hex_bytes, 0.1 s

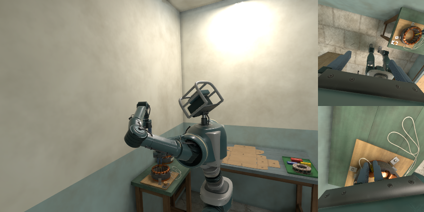R -28 705 1512, 0 100 1, 100 0 8, 14. L -105 324 1049, 0 100 0, 49 0 87, 110. Base. Camera 791, -1 11 99, 100 5 0

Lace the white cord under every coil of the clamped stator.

7FC8017EA800800800D7F800800800800800800000800800800
